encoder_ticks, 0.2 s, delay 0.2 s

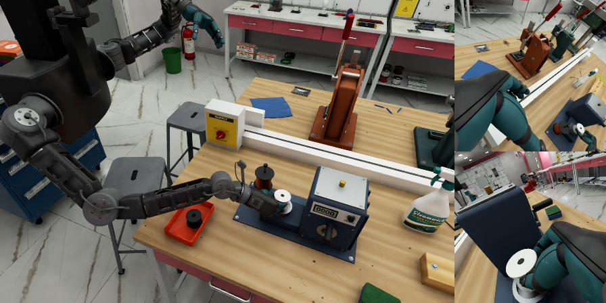R joints 48 19 -40 66 14 -40 97, 804 -143 106, 54 62 -57, 76 -66 0, 10, tips 15 28 124, 15 62 125, 7 45 63, -10 43 57. L joints 93 67 -46 122 85 -93 122, 473 227 486, 38 -71 -59, -68 -65 34, 96, tips 15 12 123, 21 -106 124, 4 -106 125, -13 -107 122. Torso joints 299. Base. Camera 747 -769 859, -15 73 -66, 98 20 0
2596,2263,1592,2798,2206,1596,3157,10,15,28,124,15,62,125,7,45,63,-10,43,57,3106,2810,1526,3439,3016,987,3441,96,15,12,123,21,-106,124,4,-106,125,-13,-107,122,299,0,0,2048

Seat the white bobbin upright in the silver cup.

2600,2245,1591,2775,2191,1607,3162,0,16,34,123,16,56,123,6,44,64,-10,43,57,3106,2810,1526,3439,3016,987,3441,96,15,12,123,21,-106,124,4,-106,125,-13,-107,122,299,0,0,2048
